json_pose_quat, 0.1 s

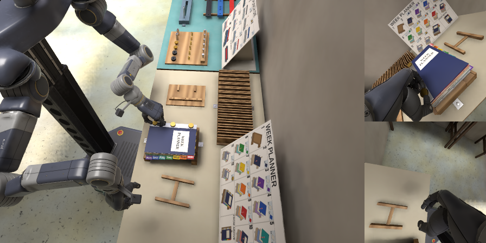R 444 -366 186, 20 54 -82, -28 -77 -57, 29, tips 14 25 124, 23 68 126, 7 69 125, -10 40 66, -22 39 59. L 387 -39 88, 1 -1 -100, -100 3 -1, 9, tips 18 -29 106, 18 -63 107, 7 -44 73, -10 -40 65, -21 -39 59. Base. Camera 694 -528 956, -19 52 -84, 96 28 -5
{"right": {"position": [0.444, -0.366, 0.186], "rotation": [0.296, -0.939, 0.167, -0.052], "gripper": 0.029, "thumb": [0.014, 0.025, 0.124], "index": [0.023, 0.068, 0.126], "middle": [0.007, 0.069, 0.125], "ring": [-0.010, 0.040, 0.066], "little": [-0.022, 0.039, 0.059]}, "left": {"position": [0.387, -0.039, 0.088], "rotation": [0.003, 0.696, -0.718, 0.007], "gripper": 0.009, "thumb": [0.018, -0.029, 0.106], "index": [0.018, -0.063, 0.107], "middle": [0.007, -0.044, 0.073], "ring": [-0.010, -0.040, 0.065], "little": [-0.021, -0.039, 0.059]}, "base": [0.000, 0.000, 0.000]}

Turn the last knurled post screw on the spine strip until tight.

{"right": {"position": [0.444, -0.365, 0.186], "rotation": [0.296, -0.939, 0.166, -0.052], "thumb": [0.015, 0.025, 0.124], "little": [-0.021, 0.039, 0.059]}, "left": {"position": [0.386, -0.037, 0.087], "rotation": [0.001, 0.694, -0.720, 0.003], "gripper": 0.000, "thumb": [0.019, -0.043, 0.100], "index": [0.021, -0.050, 0.101], "middle": [0.007, -0.044, 0.071], "ring": [-0.010, -0.040, 0.062], "little": [-0.020, -0.039, 0.056]}}
